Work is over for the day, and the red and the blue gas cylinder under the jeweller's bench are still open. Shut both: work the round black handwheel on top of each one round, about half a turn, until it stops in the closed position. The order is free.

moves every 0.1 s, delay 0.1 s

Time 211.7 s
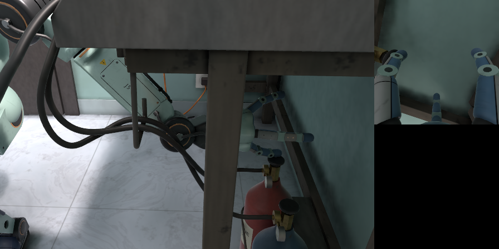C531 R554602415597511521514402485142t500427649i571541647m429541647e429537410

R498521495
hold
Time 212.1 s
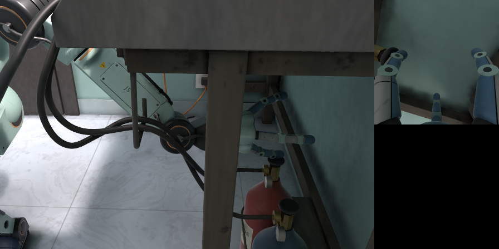C531 R554602414598510519513402484142t500427649i571541647m429541647e429538410

R502498493497498494500
R502491494498498493500
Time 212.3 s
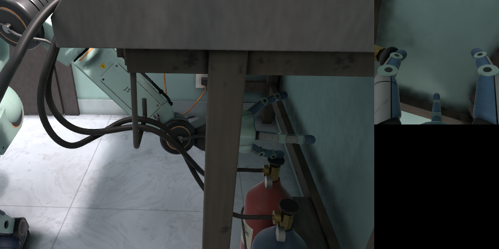C531 R555600414598507520511402484142t500419647i571541647m429541647e428539410

R502486495498498493500
R499482495499496493500t500478484
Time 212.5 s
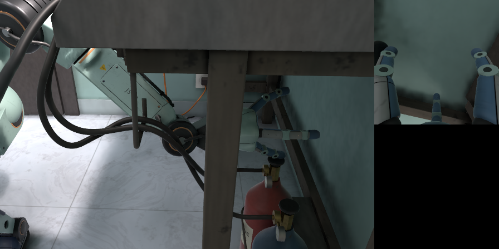C531 R556596413598502522505402483142t500404640i571541647m429541647e428540409

R496481493501496493500t500488491
R497489490501502494500t500501500
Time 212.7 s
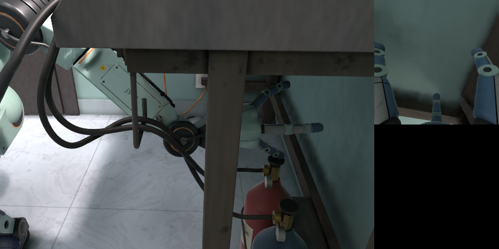C531 R555592412597497524501402483142t500389629i571541647m429541647e428539407

R500499486500510495500t500520514
R499506482500516496500t500526517
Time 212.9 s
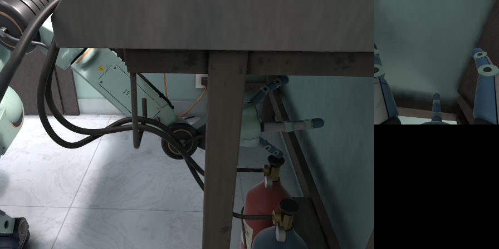C531 R555590409597492521496402482142t500391631i571541647m429541647e428540408

R498508477499520497500t500522513
R497508475499521498500t500512506
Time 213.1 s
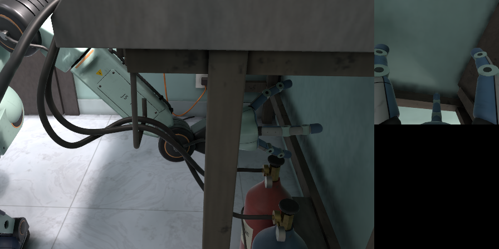C531 R555591404599490508491402483142t500410643i571541647m429541647e428541409

R496507474500522499500t500505502
R494506474500522500500
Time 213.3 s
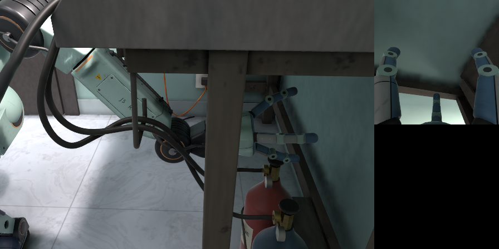C531 R554593398599488493488402485142t500417646i571541647m429541647e428543411

R493505473500522502500
R492503473501522503500
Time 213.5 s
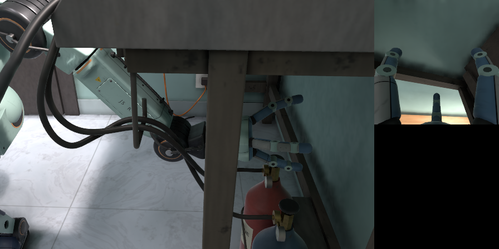C531 R553594392597489477486402487142t500418647i571541647m429541647e428543413

R491502473502522503500
R490502473502522505500
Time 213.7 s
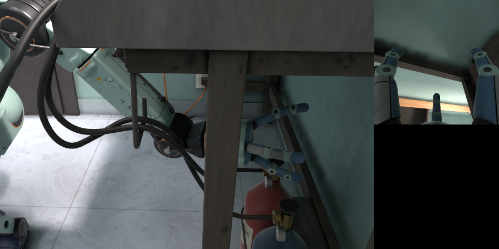C531 R551595385592491462486402488142t500418647i571541647m429541647e428542415

R489502474503521506500
R490501479503517506500
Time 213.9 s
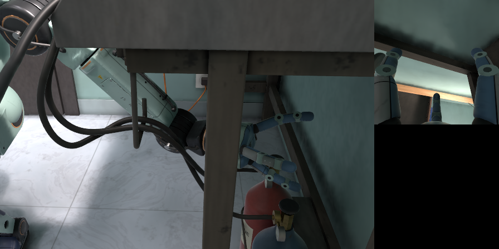C531 R548596379585496448488401489142t500418647i571541647m429541647e429542417

R493501486503512505500
R497501492502507503500
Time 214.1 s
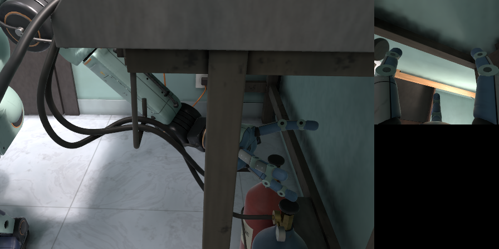C531 R546596375579500439491401488142t500418647i571541647m429541647e430540417

R499501497
hold
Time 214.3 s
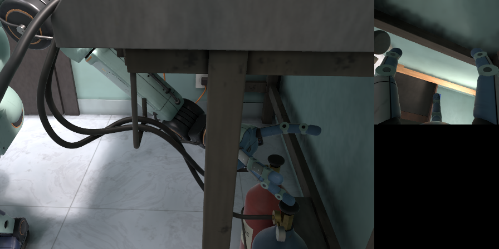C531 R546596373577502436492401487142t500418647i571541647m429541647e429541418

R500500500
hold
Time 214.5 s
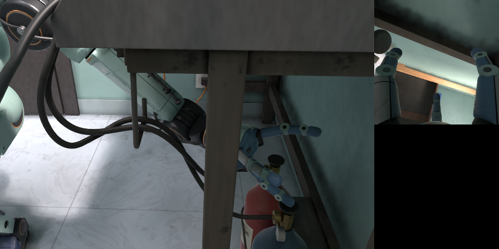C531 R546596373577502436492401487142t500418647i571541647m429541647e429541418

hold
R500506499501498501500
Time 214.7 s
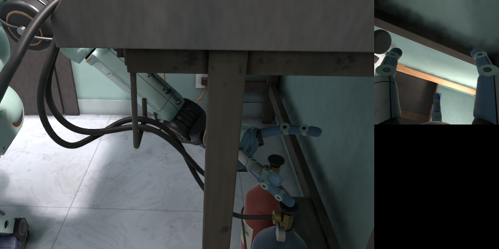C531 R546597373577502436492401487142t500418647i571541647m429541647e429541418

R501512498503497502500
R500515499503497502500
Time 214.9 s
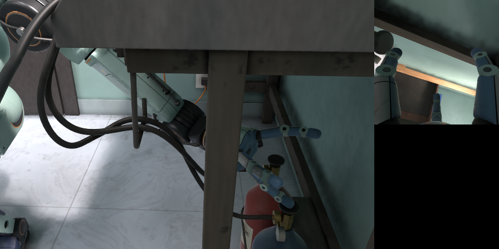C531 R546599373578505438494401485142t500418647i571541647m429541647e429542417

R499514501503498502500
R498514502503498503500
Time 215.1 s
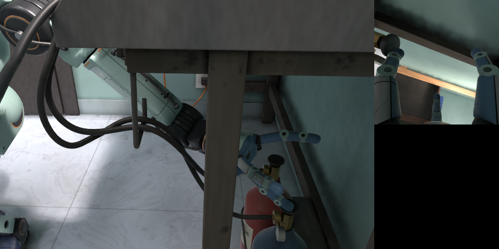C531 R546601373579507439495402483142t500425649i571541647m429541647e428543417

R498514501t500491497
R497513501501499502500t500486495
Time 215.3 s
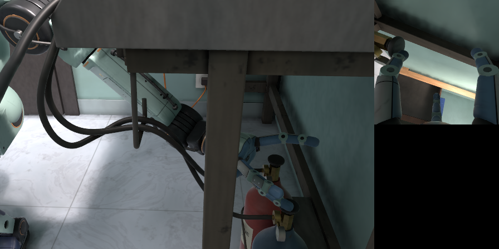C531 R546603374580509440497402482139t500432651i571541647m429541647e428543417

R496511501501500502500t500481493
R495511502501502502500t500476492
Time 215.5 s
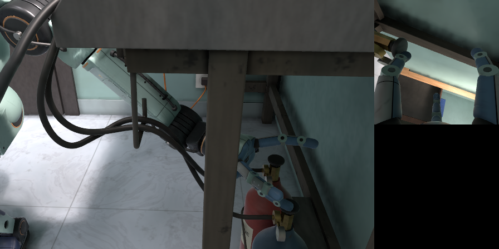C531 R545603374580509440497402481137t500435651i571541647m429541647e428543416

R494511504500502502500t500472490
R494512506500502503500t500469489
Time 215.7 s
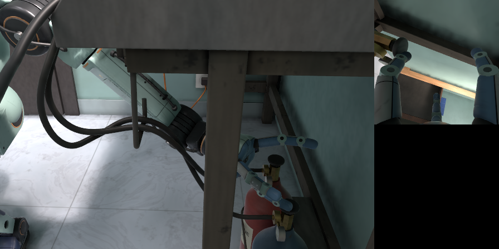C531 R545603374579508439496402481137t500434651i571541647m429541647e428544417

R494512507500502503500t500467487
R494512509t500464485
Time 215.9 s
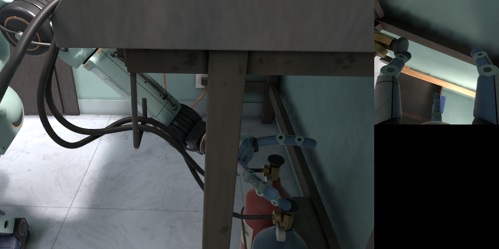C531 R544603375577508437496402482138t500433651i571541647m429541647e428544418

R495513511500501503500t500462483
R497513512501500503500t500460481
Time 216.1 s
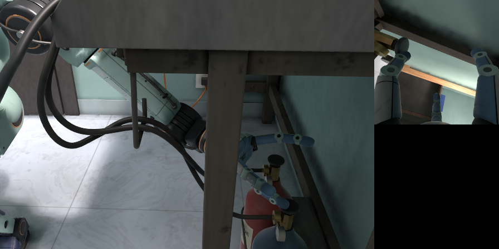C531 R544603376577507436495401483139t500432651i571541647m429541647e429543419

R499514512502498503500t500459480
R501514510502497503500t500458479
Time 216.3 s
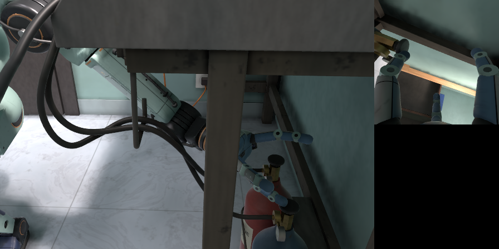C531 R544603378577507437496401484139t500431650i571541647m429541647e429542420

R502515509502496503500t500458478
R504517508502495502500t500458477
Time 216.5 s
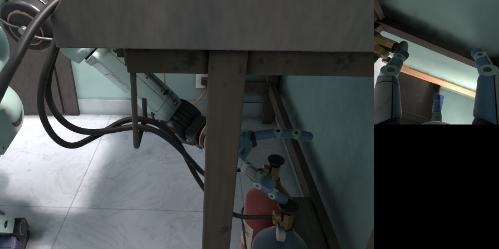C531 R545602379578508438497401484141t500429650i571541647m429541647e430541420

R504517506502494502500
R505517503503494502500
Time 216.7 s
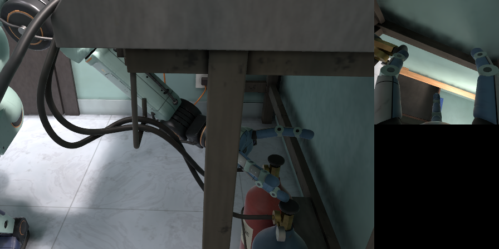C531 R546602380581508442497401483141t500428650i571541647m429541647e430541419

R505518501503494502500
R504518499502494502500
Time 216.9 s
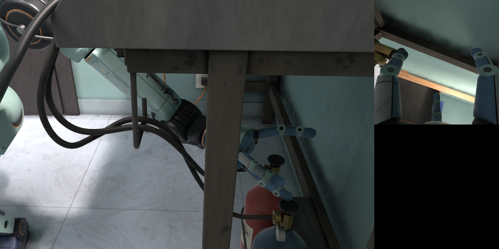C531 R548602380583509445498402481141t500428650i571541647m429541647e429541418

R503518498501494503500
R503518496501494503500
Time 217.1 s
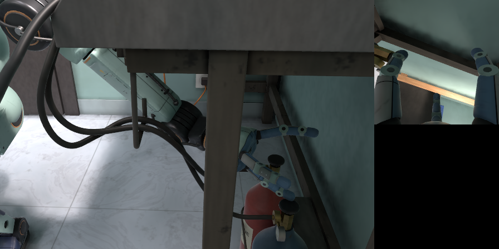C531 R549602380585510449499402480142t500427650i571541647m429541647e429541416

R502518495501495503500
R500519494500495503500
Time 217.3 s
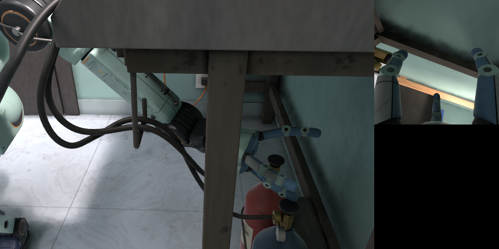C531 R551602379587511452501402479142t500427650i571541647m429541647e429541415

R499519494500496503500
R497519493t500461477
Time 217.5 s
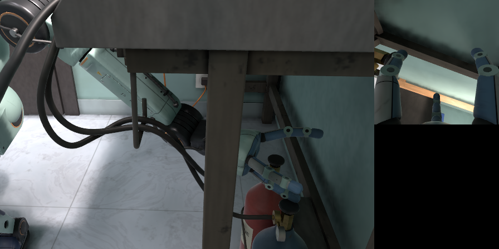C531 R552602377589511455501402478142t500427650i571541647m429541647e428542414

R496519493499498503500
R494519492498499502500
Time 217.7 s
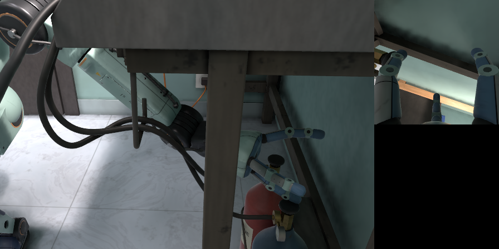C531 R552601377589512457502403477142t500426649i571541647m429541647e428541413

R492520492497501502500
R490520493496503502500t500462479
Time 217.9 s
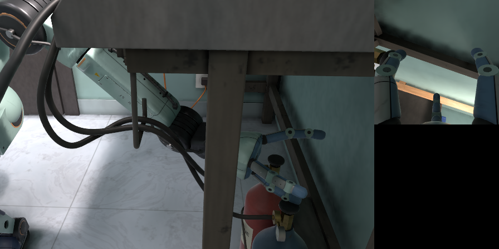C531 R552601375589511456500403477142t500425648i571541647m429541647e428541412

R488520494495504502500
Rt500461478
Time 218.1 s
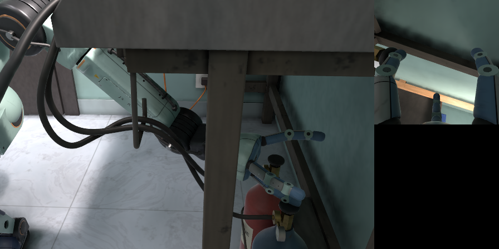C531 R550601374588509454498403478142t500425649i571541647m429541647e428542412

R492520498496502504500
R493520498497501504500
